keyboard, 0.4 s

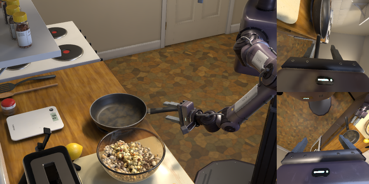R 276 578 1554, 0 100 0, -36 0 -93, 110. L 125 965 1260, -73 25 63, -18 -97 17, 55. Camera 1069, 0 57 82, 100 0 0

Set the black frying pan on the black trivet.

L> d12 r37 s10 z15
